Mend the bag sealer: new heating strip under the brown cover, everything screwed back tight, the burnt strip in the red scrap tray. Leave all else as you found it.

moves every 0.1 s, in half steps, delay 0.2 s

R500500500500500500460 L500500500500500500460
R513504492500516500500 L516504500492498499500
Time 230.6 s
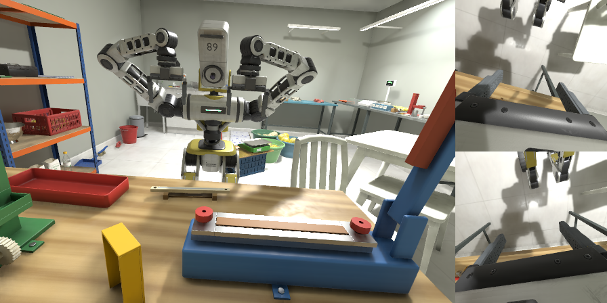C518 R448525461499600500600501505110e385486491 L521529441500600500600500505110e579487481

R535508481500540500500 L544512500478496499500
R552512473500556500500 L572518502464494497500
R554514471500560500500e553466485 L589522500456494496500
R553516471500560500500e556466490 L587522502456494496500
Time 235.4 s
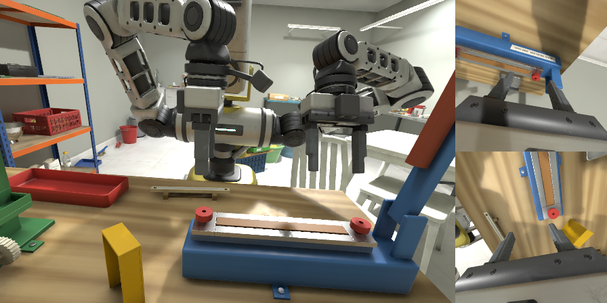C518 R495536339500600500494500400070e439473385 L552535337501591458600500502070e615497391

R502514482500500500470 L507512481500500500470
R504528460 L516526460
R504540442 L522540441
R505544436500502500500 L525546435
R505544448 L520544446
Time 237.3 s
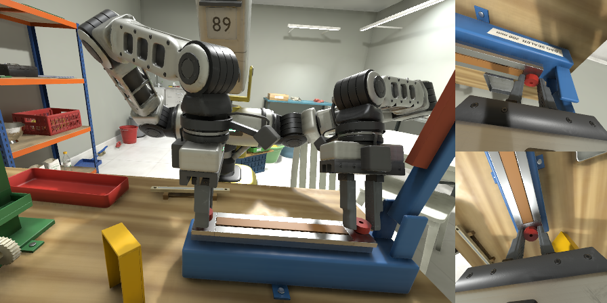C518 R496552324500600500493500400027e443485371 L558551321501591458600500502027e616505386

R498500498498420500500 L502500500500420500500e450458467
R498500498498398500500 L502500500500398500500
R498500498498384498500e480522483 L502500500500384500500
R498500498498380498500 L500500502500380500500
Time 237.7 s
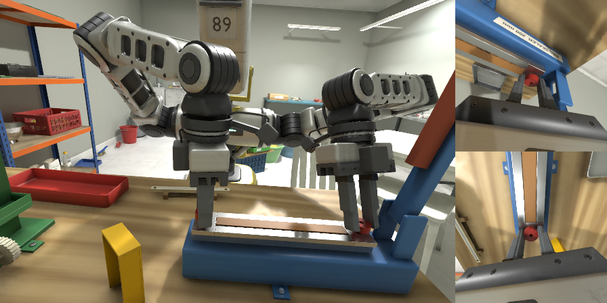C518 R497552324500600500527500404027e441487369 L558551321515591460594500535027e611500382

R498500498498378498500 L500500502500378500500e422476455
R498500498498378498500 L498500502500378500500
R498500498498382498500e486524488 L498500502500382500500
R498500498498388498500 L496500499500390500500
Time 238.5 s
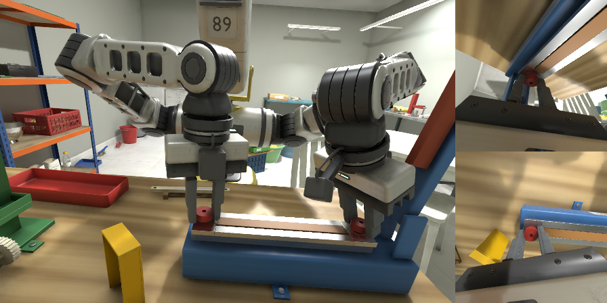C518 R497552324499600500593501536027e436497363 L559551323538591519456500590027e586494366

R502500502500576500500 L502500500500578500500
R502498502500602500500 L502500498500602502500
R502500502502616500500e510476514 L500500498500616502500e550496533
R500500500502620500500 L499500496500620500500
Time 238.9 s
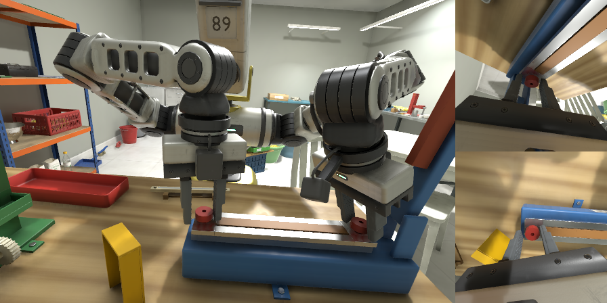C518 R496552324500600500598500519036e436496364 L558551322541590511473500596036e586493367

R502500500500622500500 L498500498500620500500
R500500500500622500500e516474518 L498500498500620500500e576526547
R500500500500618500500 L500500498500618500500
R500498500500612500500 L498500500500612500500
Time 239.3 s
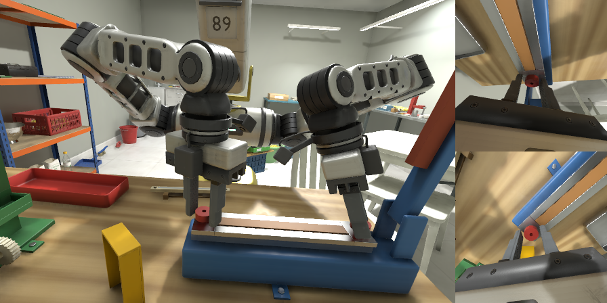C518 R496552324500600500577500437036e438491366 L558551321535591476557500582036e599494374

R500500500502590500500e516480514 L498500500500590498500
R500500500500562500464 L498500500500562498464
R500500500500512500500 L500500500502512500500
R500500500500464500500 L500502500502464500500e478478487
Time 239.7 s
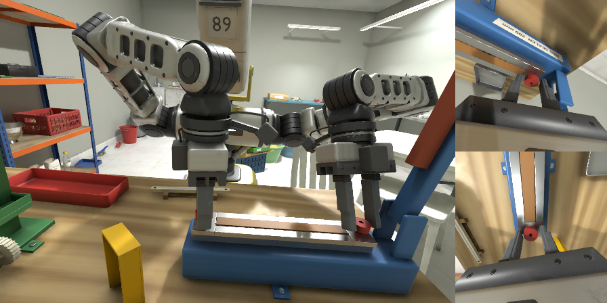C518 R496552324500600500509500400036e442486370 L558551321507590458598500518036e614503384

R500500498500422498500 L502502500502422500500
R500500498498396498500e482520485 L502502500502396500500
R498500498498384500500 L502502500502382500500
R498500498498380500500 L500502502502378500500e416462452
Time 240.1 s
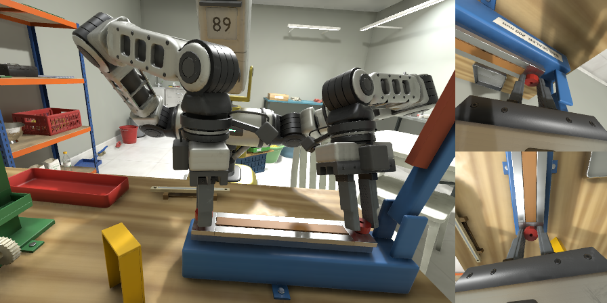C518 R496552324500600500527500404025e441487369 L558551321514590460594500534025e611500382

R498500498498380500500 L500502502500378500500
R498500498498380500500e486522486 L500502502500378500500
R498500498498382498500 L498502502500380500500
R498500498498388498500 L498502500500388500500
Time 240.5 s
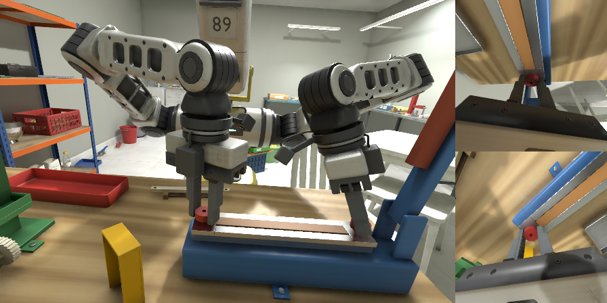C518 R497552324500600501591500459025e438493365 L559551322539591486534500594025e595493372

R498500498498408498500e491514495 L496500499500408500500
R498500498498438498511 L496500497500438500511
R498500498498488498500 L497502495500488500500
R498502500498536498500 L500502498502534498500e501492506
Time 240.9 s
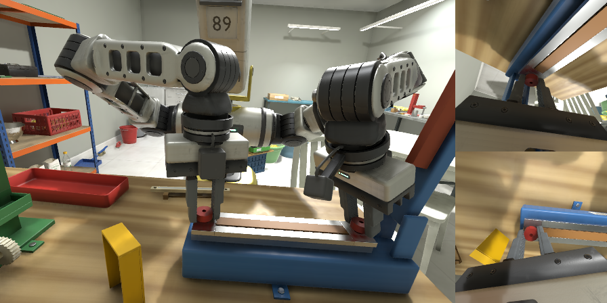C518 R497552324499600501593500536025e436497363 L559551322538591518456500590025e586494366

R502500502500576500500 L502500500500576500500
R502500502500602500500 L502498498500602500500
R502500500500616500500e510476514 L500498498500616500500e548494533
R500500500502620500500 L498500498500620500500
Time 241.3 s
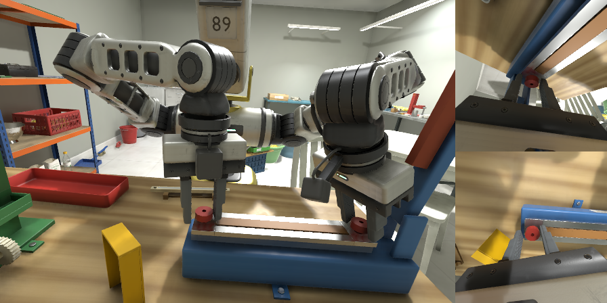C518 R496552324500600500598500519036e436496364 L558551322541591511473500596036e587493367

R502498500502622500500e516474516 L498500498500620500500
R502500500500620500500 L501500496500620500500
R500500500500618500500e515472520 L498500498502618500500e578536549
R500500500500612500500 L498500500502612500500
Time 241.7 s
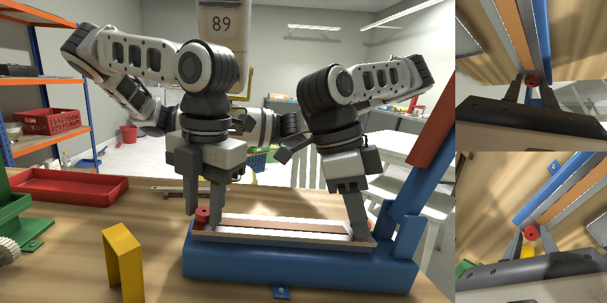C518 R496552324500600500577500437036e438491367 L558551321535591476557500582036e599494374

R500500500500592500500 L498500500500590500500
R500500500500562500464 L500500500500560500464
R498500500500512500500 L498500500500512498500
R500500500500464500500 L500500500500464498500e478476485
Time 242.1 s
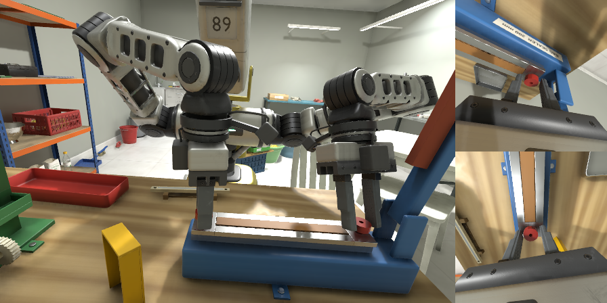C518 R497552324500600500509500400036e442486370 L558551321507591458598501518036e614503384

R500500498500422500500e489514488 L502502500500424500500
R500500498500396500500 L502502500502396500500
R500500498498384498500 L502502500502382500500e418454450
R500500498498380498500 L500500502500378498500
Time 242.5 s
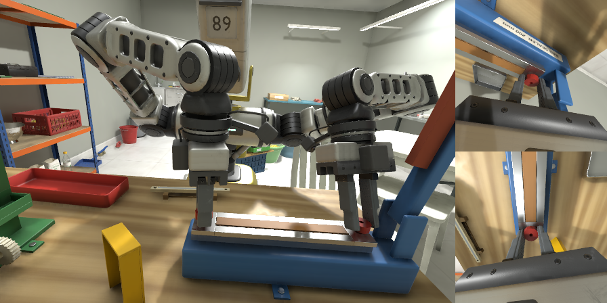C518 R496552324500600500527500404027e441487369 L558551321514591460594500534027e611500382

R500500498498380498500e486522486 L500500502500378498500
R498500500498380498500 L500500502500378498500
R498500500498382498500 L498500502500380500500e440498465
R498500500498388498500 L498500500500386500500
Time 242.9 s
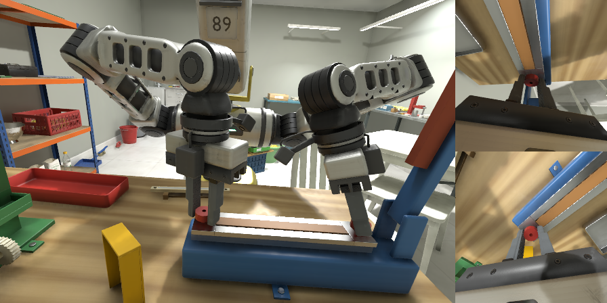C518 R497552324500600500591500459027e438493365 L559551322540591486534500594027e595493372

R498500500500408498500e491516493 L496500499500408498500
R498500500500434500500 L496500497500434498500
R498500500500464500500 L496500497498464500500
L497500495498486500500
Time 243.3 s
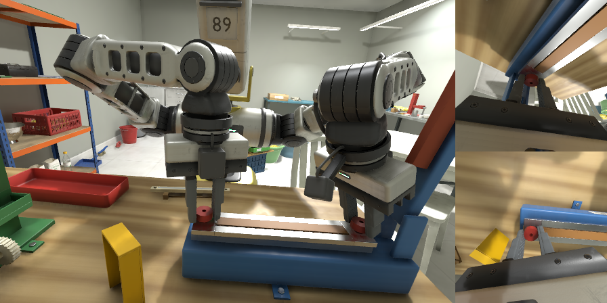C518 R497552324500600500593500536027e436497363 L559551322538591519456499590027e585494366

hold
hold
R498500500500524500510 L499500496498524500510
R500498500500552500500 L499500496498550500509
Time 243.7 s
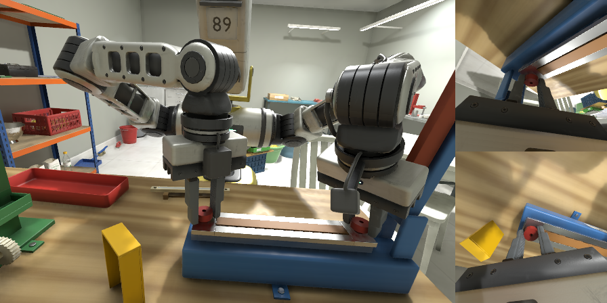C518 R497552324500600500586500551027e435498363 L559551323535590525443499582027e585495365

R502498500500582500500 L498498498500580500500e520488519
R502500500502602500500 L500498498500602500500
R502500500502614500500e510474516 L500498498500614500500
R502500500500620500500 L501500496500618500500
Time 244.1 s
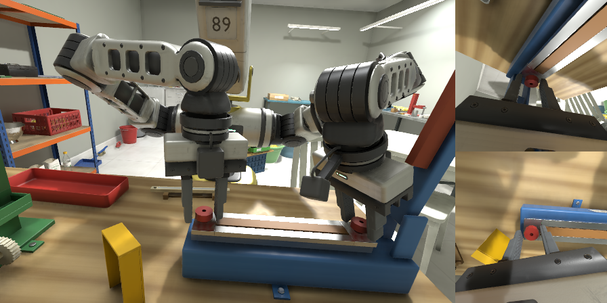C518 R497552324500600500598500518037e436496364 L558551322541591511474500596036e587493367

R500500500500622500500 L500500498500620502500e573512544
R500500500500622500500 L498500498500622500500
R500500500500618500500e518474519 L498500498500618500500
R502500500502612500500 L498500500500612500500
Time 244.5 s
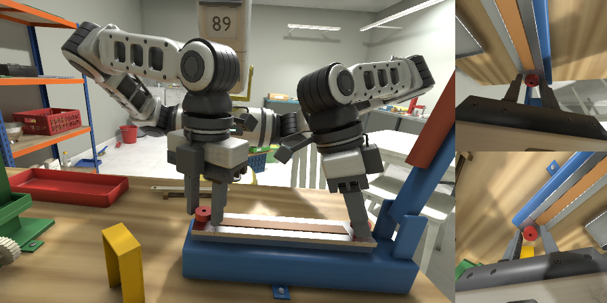C518 R497552324500600500577500437037e438491366 L558551321535591476556500583036e599494374

R500500500502590500500 L498500500500590500500
R500500500500562500463 L498502500500562498464e533526525
R500500502500512500500 L498502500502512498500
R500500500500464500500e494504497 L502500500502464500500
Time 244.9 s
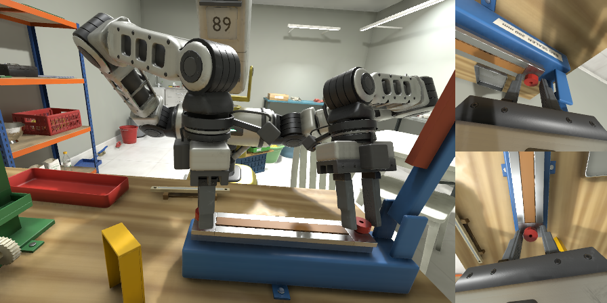C518 R497552324500600500509500400037e442486370 L558550321507590458598501517036e615504384

R500500498498422498500 L502500500500422500500
R498500498498396498500 L502500500500398500500e431452456
R498500498498384498500 L502500500500384500500
R498500498498380500500e486524486 L502500500500380498500
